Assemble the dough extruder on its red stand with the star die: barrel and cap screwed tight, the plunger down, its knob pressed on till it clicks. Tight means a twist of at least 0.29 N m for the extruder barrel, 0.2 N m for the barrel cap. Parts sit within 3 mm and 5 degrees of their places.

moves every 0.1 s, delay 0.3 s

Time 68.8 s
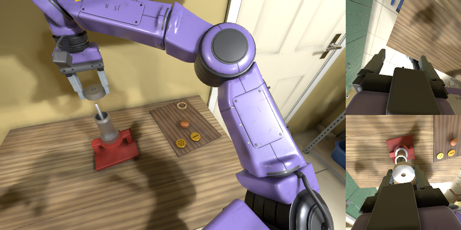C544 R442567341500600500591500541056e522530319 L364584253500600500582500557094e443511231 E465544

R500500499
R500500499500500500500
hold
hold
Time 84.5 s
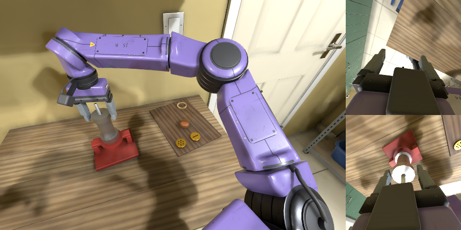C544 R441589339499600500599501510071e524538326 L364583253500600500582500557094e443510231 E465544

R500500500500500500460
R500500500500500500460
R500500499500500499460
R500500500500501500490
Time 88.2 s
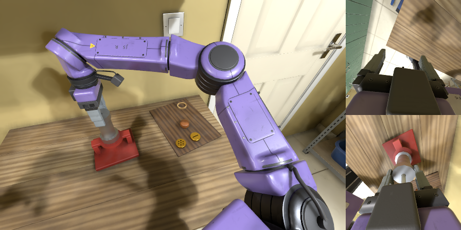C544 R441590339500600500480500598056e524540327 L364584253500600500582500557094e443511231 E465544

R500501500500509500500
R500501500500508500500
R500501500500507500500
R500501500500507500500
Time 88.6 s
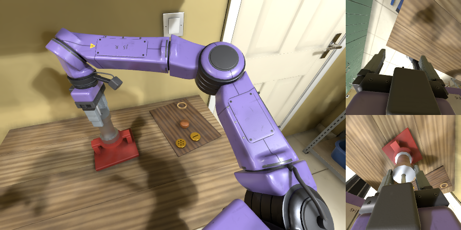C544 R441590339500600500500500600056e524540327 L364584253500600500582500557094e443511231 E465544

R500501500500507500500
R500501500500507500500
R500501500500507500500
R500500500500499500500
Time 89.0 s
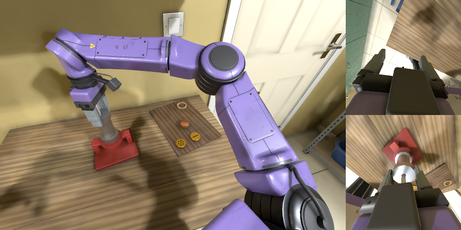C544 R441590339500600500507500600056e524540327 L364584253500600500582500557094e443511231 E465544

hold
hold
hold
hold
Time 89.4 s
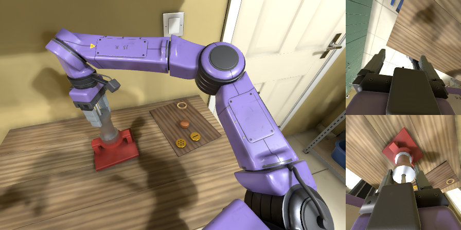C544 R441590339500600500511500599056e524540328 L364584253500600500582500557094e443511231 E465544

R500500500500499500516
hold
R500500500500499500500
hold
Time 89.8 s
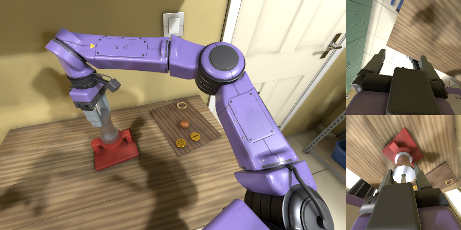C544 R441590339500600500510500600056e524540327 L364584253500600500582500557094e443510231 E465544

hold
hold
R500486500
R501473500
R505463502500497500500
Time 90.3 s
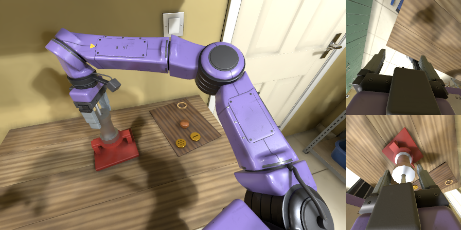C544 R441590339500600500509500600072e524540327 L364584253500600500582500557094e443511231 E465544

R511464503500492500500
R525479509500483500500
R539498516500473500500
R554515522500464500500
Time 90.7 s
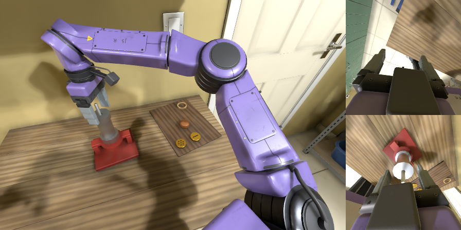C544 R441585339500600500508500600072e524538326 L364584253500600500582500557094e443510230 E465544

R564527526500457500500
R569532527500454500500
R571535527500452500500
R572535527500451499500
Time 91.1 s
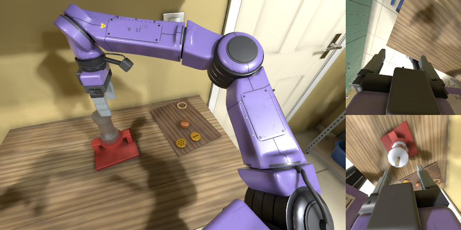C544 R449579343500600500490500599072e533536328 L364584253500600500582500557094e443511231 E465544

R572536527500451499500
R572536527500451499500
R572536527500451499500
R572536527500451499500
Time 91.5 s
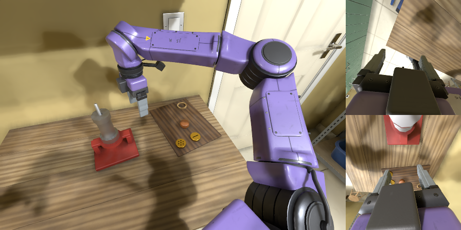C544 R472590352499600500439499579072e554541332 L364584253500600500582500557094e443510231 E465544

R570536526500453499500
R560539523500459499500
R547540518500468499500
R531537512500479499500
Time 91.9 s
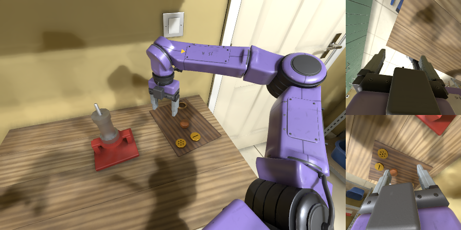C544 R494601360500600500407499538072e573548330 L364584253500600500582500557094e443510231 E465544

R517530506
R507519502500495500500
hold
hold
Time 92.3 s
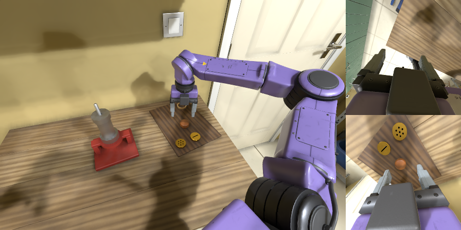C544 R511613367500600500400500500072e585556327 L364583253500600500582500557094e442510231 E465544

hold
hold
hold
hold
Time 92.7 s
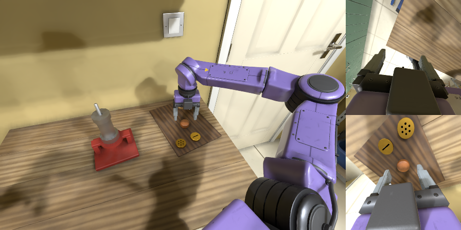C544 R513618367500600500400500495072e586558327 L364584253500600500582500557094e443511231 E465544

R500509501
R500518501
R501526501
R501528500
R501525500
R500520500
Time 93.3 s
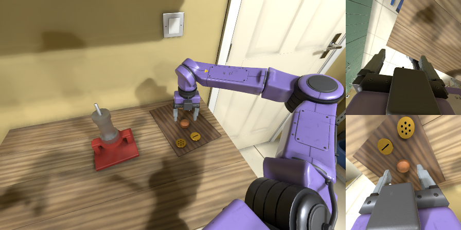C544 R512620368500600500400500495072e586558327 L364584253500600500582500557094e443511231 E465544

R500512500
hold
hold
hold
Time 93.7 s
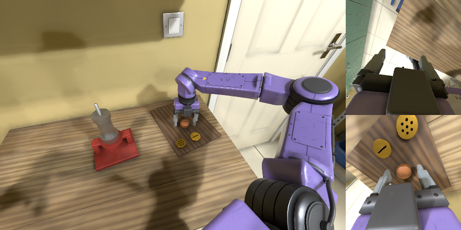C544 R513628368500600500400500495072e586561328 L364584253500600500582500557094e443511231 E465544

hold
R500500500500500500460
R500500500500500500460
R500500500500500500460
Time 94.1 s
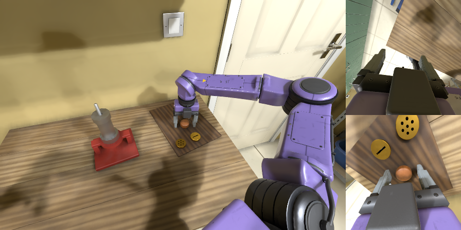C544 R513629368500600500400500495072e586561328 L364584253500600500582500557094e443511231 E465544

R500500500500500500490
R500500500500500500490
R500499500500500500490
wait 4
R497487499
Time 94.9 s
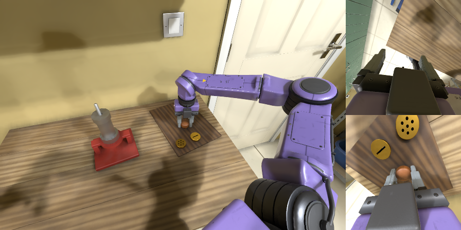C544 R513629368500600500400500495040e586561328 L364584253500600500582500557094e443511231 E465544

R493473497
R482455493
R471444488500500499500
R457440483
R447442479
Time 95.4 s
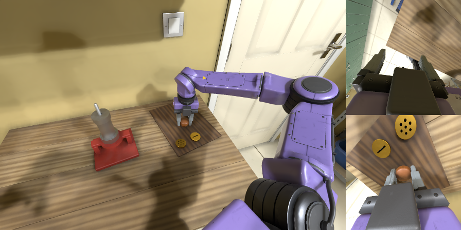C544 R512625367500600500400500496040e585560328 L364584253500600500582500557094e443510230 E465544

R441446476
R439447475
R438448475
R437448475
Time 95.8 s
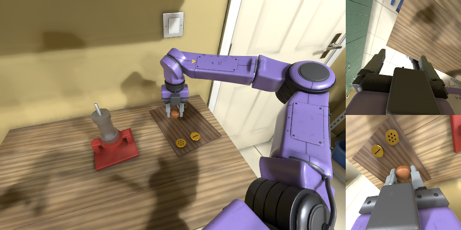C544 R501609363500600500400501495040e578551330 L364584253500600500582500557094e443511231 E465544

R437449474
R437449474
R437449474
R437449475
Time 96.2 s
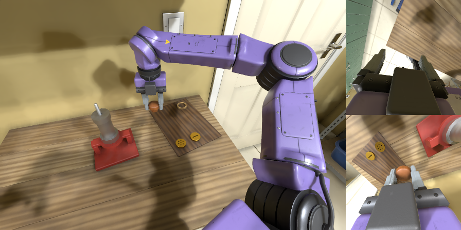C544 R482593356501600500400501496040e562541330 L364584253500600500582500557094e443511231 E465544

R438451475
R441454476
R447465478
R456478482
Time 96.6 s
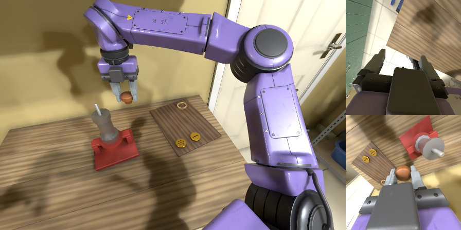C544 R460575347501600500400501496040e543532327 L364584253500600500582500557094e443511231 E465544

R469494488
R481506493
R491509497
hold
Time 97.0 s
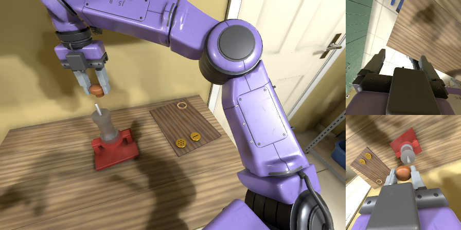C544 R444564341501600500400501496040e524528319 L364584253500600500582500557094e443511231 E465544

hold
hold
hold
hold
